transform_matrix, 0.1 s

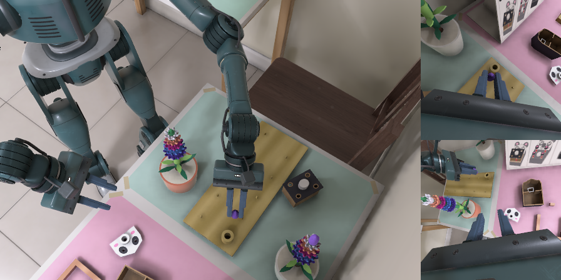R 549 -142 225, 34 51 -79, 63 -75 -21, 30. L 692 90 95, 48 -40 -79, -64 -77 0, 16. Camera 942 -131 1041, -41 26 -88, 56 83 -2
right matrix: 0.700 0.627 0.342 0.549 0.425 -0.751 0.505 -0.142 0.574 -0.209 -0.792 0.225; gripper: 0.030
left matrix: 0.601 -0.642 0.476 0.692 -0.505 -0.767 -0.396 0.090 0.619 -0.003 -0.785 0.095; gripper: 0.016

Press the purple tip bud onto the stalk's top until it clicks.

right matrix: 0.700 0.626 0.343 0.549 0.425 -0.751 0.505 -0.142 0.574 -0.208 -0.792 0.225
left matrix: 0.601 -0.643 0.474 0.662 -0.506 -0.766 -0.397 0.090 0.618 -0.001 -0.786 0.140; gripper: 0.000
